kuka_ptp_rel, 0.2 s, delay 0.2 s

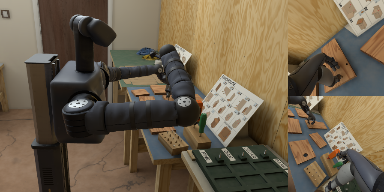R joints 98 10 -68 104 74 -88 52, 442 98 304, 0 0 -100, 77 64 0, 96, tips 15 -12 123, 21 106 124, 4 106 125, -13 107 122, -28 104 102. L joints 22 70 -12 66 75 -56 -11, 524 653 48, 1 0 -100, -98 -17 -1, 16, tips 15 -32 124, 24 -63 126, 6 -63 126, -10 -40 66, -22 -39 60. Torso joints 633. Base. Camera 209 -950 723, 7 92 -39, 100 -5 6

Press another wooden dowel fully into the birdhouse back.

R: PTP_REL {A1 0.04, A2 0.62, A3 0.31, A4 1.08, A5 0.14, A6 -0.20, A7 0.46}
L: PTP_REL {A1 0.22, A2 2.42, A3 0.90, A4 2.89, A5 0.42, A6 -2.27, A7 2.21}
L: GRIP(19.8)
L: SET_thumb({thumb_x 0.1, thumb_y 1.2, thumb_z 0.8})
